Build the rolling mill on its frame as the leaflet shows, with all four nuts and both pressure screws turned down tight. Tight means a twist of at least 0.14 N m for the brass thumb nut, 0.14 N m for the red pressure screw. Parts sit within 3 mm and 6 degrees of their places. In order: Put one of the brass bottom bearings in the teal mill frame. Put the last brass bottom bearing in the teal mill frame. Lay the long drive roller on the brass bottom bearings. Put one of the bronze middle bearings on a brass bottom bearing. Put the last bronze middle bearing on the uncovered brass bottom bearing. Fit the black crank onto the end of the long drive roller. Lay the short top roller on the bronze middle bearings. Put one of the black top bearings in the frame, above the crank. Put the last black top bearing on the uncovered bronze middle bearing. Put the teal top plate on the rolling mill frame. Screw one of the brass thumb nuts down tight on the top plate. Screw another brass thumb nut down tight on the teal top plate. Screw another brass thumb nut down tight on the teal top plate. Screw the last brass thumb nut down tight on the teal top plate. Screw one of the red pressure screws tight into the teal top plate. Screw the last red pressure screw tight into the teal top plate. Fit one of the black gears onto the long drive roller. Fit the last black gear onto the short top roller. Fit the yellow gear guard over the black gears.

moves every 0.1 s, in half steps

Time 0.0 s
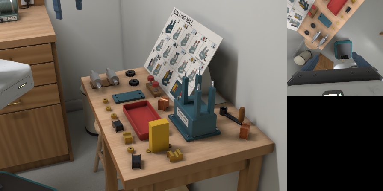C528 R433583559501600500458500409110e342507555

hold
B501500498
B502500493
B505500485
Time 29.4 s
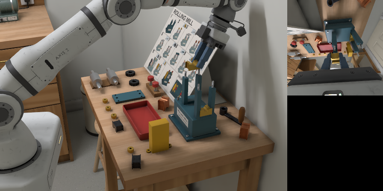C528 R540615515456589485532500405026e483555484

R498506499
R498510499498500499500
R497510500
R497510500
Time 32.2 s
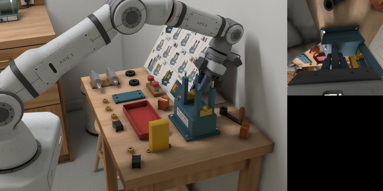C528 R540642515456588485531499405026e486563485

R499518502
R499508502
hold
R499500502
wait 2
R499502502500500500510
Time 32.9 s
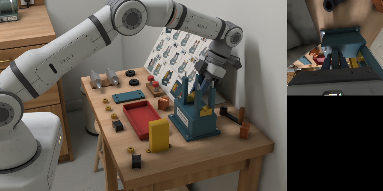C528 R540644515456589485531500405026e486564486

R499502502500500500508
hold
hold
hold
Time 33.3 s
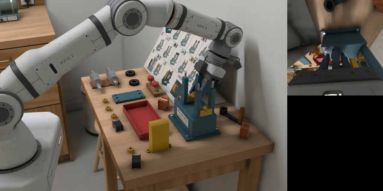C528 R540644515456589485532500405036e486564486

hold
hold
hold
hold
R504482501
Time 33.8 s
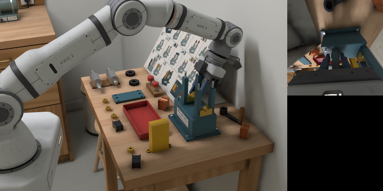C528 R540644515456589485531500405034e486564486

R509464502
R513438503
R516420502503498500504
R512398504506492499500
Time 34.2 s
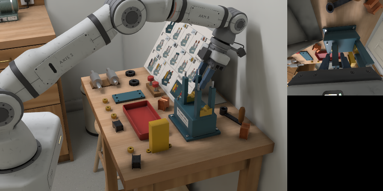C528 R543631515457589486532501405034e486563485

R501390506507486498508
R477396517511480496500
R453414532514474495503
R428442548518468496500
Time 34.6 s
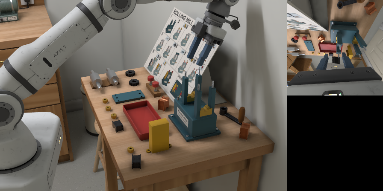C528 R537611520461591487547507412045e480552485

R412466561519462495504
R406488566521460493500
R404502568519460492504
R406514569518460493500
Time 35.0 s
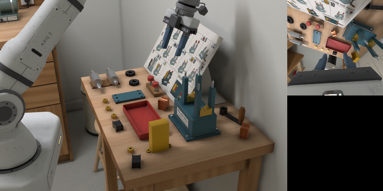C528 R518610533469595489570515430053e464537487

R408522570516458492504
R409526569516458492500
R409530566517460491500
R410534567516460492500
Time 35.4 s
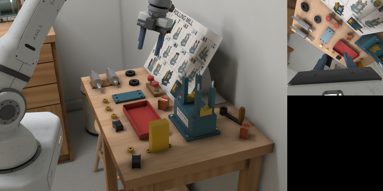C528 R499616547478597493588517455057e451530490

R412538568515458491500
R413542567513458490500
R414542565513458490500
R413544564510458490500
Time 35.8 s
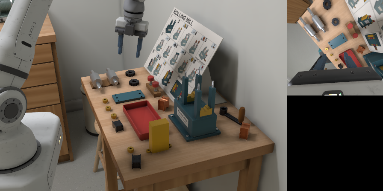C528 R482624560486599496598513484057e441527494

R414548565510456490500
R416550566509456489500
R418550563509458489500
R418554563507462491500
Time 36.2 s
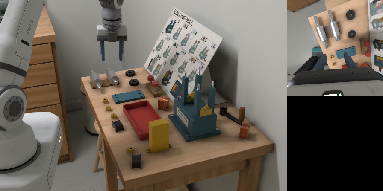C528 R467633572494600498599506511057e433529502

R419558561506468492500
R424558555505476494500
R434558550504482495500
R449552536502490497500
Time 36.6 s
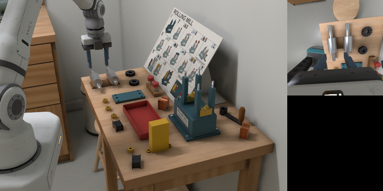C528 R450646584500600500595500531057e427534511

R465548526501496498500
R482538514
R494530505
R500516500
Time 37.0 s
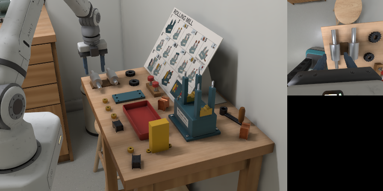C528 R446653587500600500595500532057e425538516

hold
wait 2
R500500500
R500508500
R500520500
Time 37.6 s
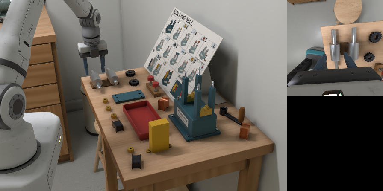C528 R446654587500600501595500532057e426539517

R502534501
R502540501
R500540500
R498532499
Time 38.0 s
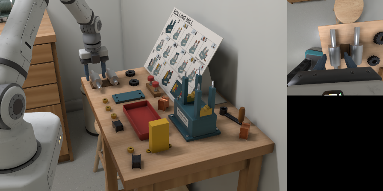C528 R447662587500600501595500532057e427543520

R498522499
R500510500
hold
hold
R500498500500500500460
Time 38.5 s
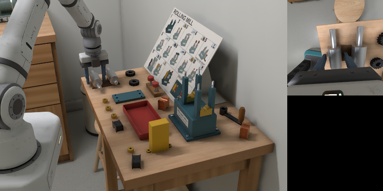C528 R447665587500600501595500532057e427544521

R500498500500500500460
R500500500500500500460
R500500500500500500460
R500500500500500500460
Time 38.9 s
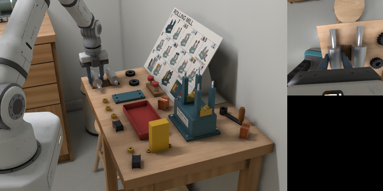C528 R447665587500600501595500532040e427544521

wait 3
R500486500
R501470498
R511448493
R522434482
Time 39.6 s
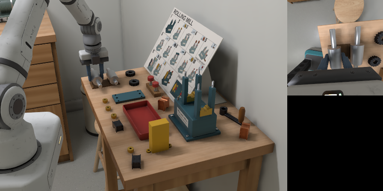C528 R447660587500600501595500532040e427542519

R540424465
R555426452
R567430440
R572436437
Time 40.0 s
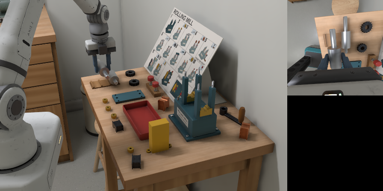C528 R457647578500600501595500532040e430533508

R574438434
R576442432
R576444432
R576446432
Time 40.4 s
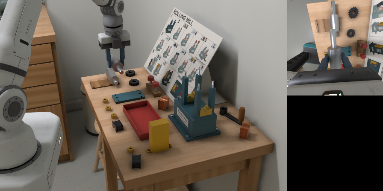C528 R473636564500600501595500532040e434526497

R576446432
R577448430
R578450432
R580452430
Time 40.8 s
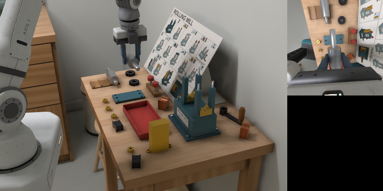C528 R488626550500600501595500532040e438522487

R580454430
R578454429
R578456429
R581458429
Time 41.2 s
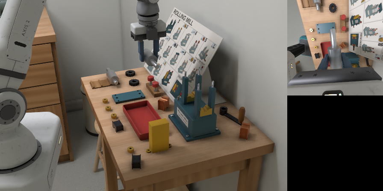C528 R504618536500600501595500532040e442520480

R581460429
R581462429
R579464427
R580468426
